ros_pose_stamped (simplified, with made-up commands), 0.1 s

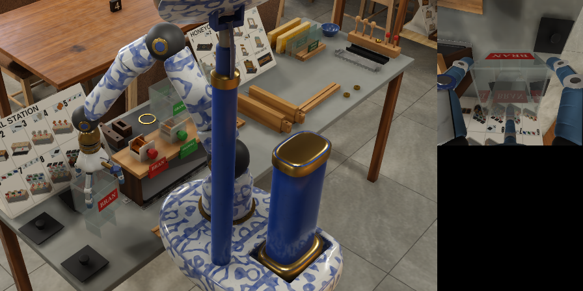R 416 184 181, 1 -1 -100, 39 92 0, 132, tips 0 -74 146, 64 37 146, -64 37 146. Base. Camera -711 868 1342, 53 -58 -62, -73 -69 1
pose: {position: {x: 0.4156, y: 0.1843, z: 0.1807}, orientation: {x: 0.200, y: 0.980, z: -0.003, w: 0.006}}
gripper: {position: 0.1317}
thumb: {thumb_x: 0.0000, thumb_y: -0.0738, thumb_z: 0.1464}
index: {index_x: 0.0640, index_y: 0.0367, index_z: 0.1462}
middle: {middle_x: -0.0639, middle_y: 0.0372, middle_z: 0.1465}
base: {forward: 0.0000, left: 0.0000, turn_left: 0.000}

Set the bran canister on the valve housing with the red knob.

pose: {position: {x: 0.4155, y: 0.1844, z: 0.1748}, orientation: {x: 0.200, y: 0.980, z: -0.003, w: 0.007}}
gripper: {position: 0.1313}
middle: {middle_x: -0.0636, middle_y: 0.0370, middle_z: 0.1461}
